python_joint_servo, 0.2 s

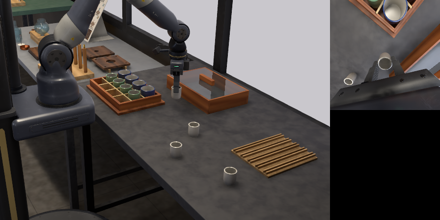R joints 15 40 91 0 48 20, 491 -113 102, 0 0 -100, 58 82 0, 38. Torso joints 566. Base. Camera -392 -1458 790, 47 76 -44, 86 -52 3
arm.servo_j([0.257, 0.697, 1.595, -0.001, 0.845, 0.357])
arm.gripper.move(0.038)
torso.move(0.566)
base.move(0.000, 0.000, 0.000)

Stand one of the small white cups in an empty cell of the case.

arm.servo_j([0.183, 0.603, 1.681, 0.000, 0.856, 0.429])
arm.gripper.move(0.029)
